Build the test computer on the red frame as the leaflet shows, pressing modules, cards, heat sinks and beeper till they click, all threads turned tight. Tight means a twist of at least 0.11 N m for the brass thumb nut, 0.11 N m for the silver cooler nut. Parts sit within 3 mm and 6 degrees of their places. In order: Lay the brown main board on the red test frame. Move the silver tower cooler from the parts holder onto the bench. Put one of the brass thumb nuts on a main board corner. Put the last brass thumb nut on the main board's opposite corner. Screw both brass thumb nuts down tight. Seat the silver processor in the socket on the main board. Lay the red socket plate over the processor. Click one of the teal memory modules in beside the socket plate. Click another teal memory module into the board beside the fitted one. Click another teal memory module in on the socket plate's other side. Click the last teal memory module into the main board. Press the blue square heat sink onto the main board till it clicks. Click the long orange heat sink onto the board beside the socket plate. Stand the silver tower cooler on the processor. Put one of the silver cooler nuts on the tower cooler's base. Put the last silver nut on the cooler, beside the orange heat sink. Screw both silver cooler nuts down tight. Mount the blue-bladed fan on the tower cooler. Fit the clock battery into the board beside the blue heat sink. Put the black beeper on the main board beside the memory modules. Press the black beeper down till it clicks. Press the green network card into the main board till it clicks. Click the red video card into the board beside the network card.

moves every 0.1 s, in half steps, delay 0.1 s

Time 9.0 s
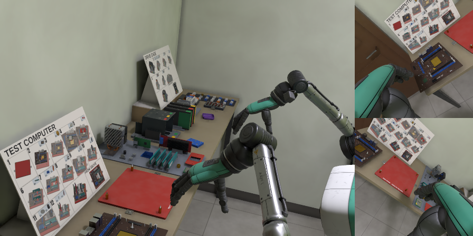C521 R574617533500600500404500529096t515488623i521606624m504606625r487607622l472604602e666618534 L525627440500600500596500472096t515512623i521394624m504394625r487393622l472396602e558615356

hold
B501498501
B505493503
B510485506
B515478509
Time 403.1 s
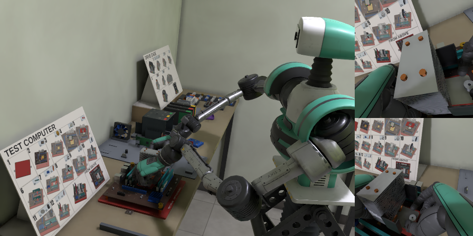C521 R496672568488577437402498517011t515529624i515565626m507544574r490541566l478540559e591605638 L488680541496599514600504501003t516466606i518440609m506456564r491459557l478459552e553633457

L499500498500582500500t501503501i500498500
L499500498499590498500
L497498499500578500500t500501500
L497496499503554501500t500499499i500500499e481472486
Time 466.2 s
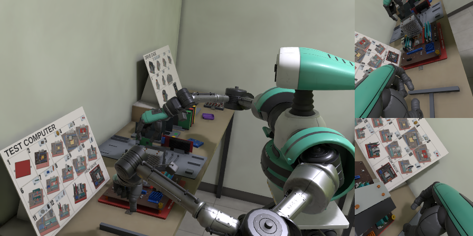C521 R482651579477596514405481476015t515524625i515565626m506543574r490541566l479539559e578619637 L483654469500600499515499401008t517469606i518436608m506456574r490460566l478461560e555623406

R473532545513460508500t500502499i500496499
R473532545513462508500t501507498i502488497m500500498r500500499l500500499
R472532544513462508500t500503500i500499500m500500501r500499500l500500501
R472532544513462508500t500505499i500497499m500500499l501500500
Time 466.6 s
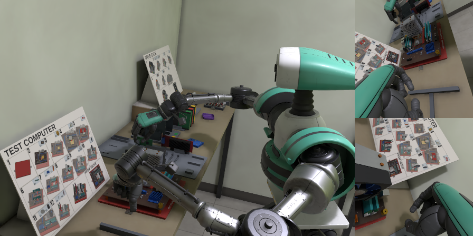C521 R475658589468594515417480447003t515532623i516557624m506543573r490540565l478539559e583618639 L483654469500600499515499401008t517469606i518436608m506456574r490460566l478461560e555623406

R473534545514462510500t501511497i501492497m500500498r500500498l501501498e504494502
R473532545514462510500t500498501i500502501m500500501r500500501l501500500
R471530546514462510500t500503500i500499500m500500501r500501500l500500499
R473532545513460508500t499495502i499507502m500500502r500500502l500499501
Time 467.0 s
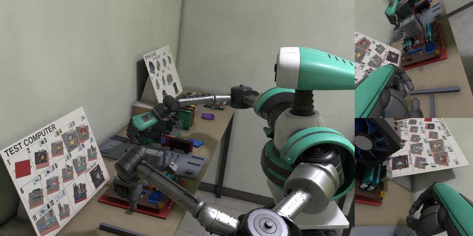C521 R468666600457589513440483422000t515536623i516556624m506543574r490540565l479539559e582618639 L483654469500600499515499401008t517469606i518436608m506456574r490460566l478461560e555623406

R473530545514460510500l500500501
R472530544514462510500
R474534540513466508500
R482534527509476506500
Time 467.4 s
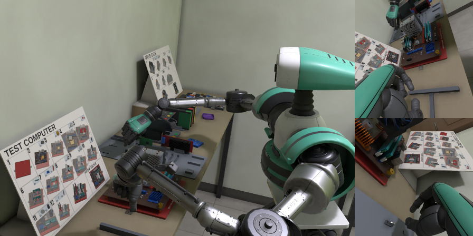C521 R463672608449586509461487409004t515533624i516560625m506543574r490540566l479539560e576624635 L483654469500600499515499401008t517469606i518436608m506456574r490460566l478461560e555623406

R490534514505486504500
R497520507
hold
hold
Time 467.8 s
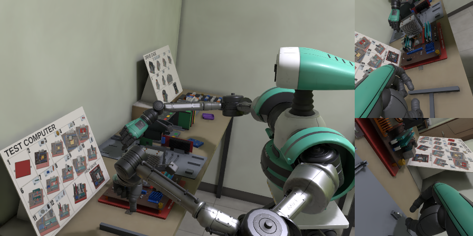C521 R461677610447585508467488406004t515533624i516560625m506543574r490540566l479539560e574626634 L483654469500600499515499401008t517469606i518436608m506456574r490460566l478461560e555623406

hold
R499514498
R499528498
R501530497
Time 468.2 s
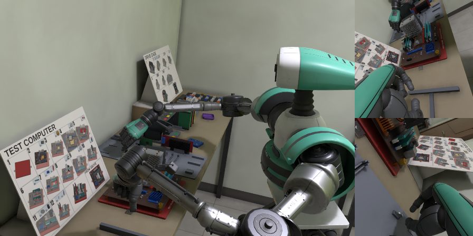C521 R461681610448585508467488406004t515533624i516560625m506543574r490540566l479539560e574627633 L483654469500600499515499401008t517469606i518436608m506456574r490460566l478461560e555623406

R502522499
R500516500
R500512500
R500508500
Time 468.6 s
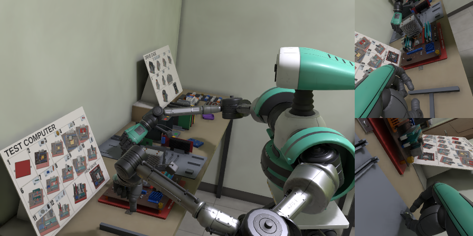C521 R461684610448585508467488406004t515533624i516560625m506543574r490540566l479539560e574629632 L483654469500600499515499401008t517469606i518436608m506456574r490460566l478461560e555623406

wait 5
R502498499
hold
R500498500
hold
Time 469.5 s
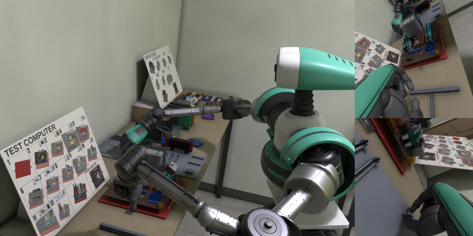C521 R461684610448585508467488406004t515533624i516560625m506543574r490540566l479539560e574629632 L483654469500600499515499401008t517469606i518436608m506456574r490460566l478461560e555623406

hold
Rt500503500i500499501
Rt500505500i500497501
Rt500505500i500496500
Rt500505500i501494500
Rt500504500i501494500
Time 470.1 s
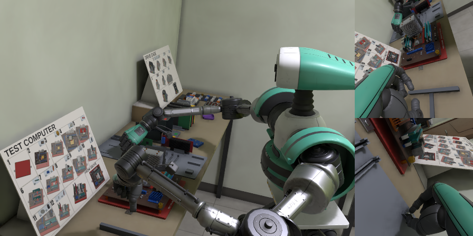C521 R461684609448585508467488406000t515538624i516557626m506543574r490540566l479539560e574629632 L483654469500600499515499401008t517469606i518436608m506456574r490460566l478461560e555623406

Rt500505500i501494500
Rt500503499i500496498r500500499
R500494500t501507497i501492497m500500498r500500498l500500498
R500486500t502512495i502489495m500500497r500500497
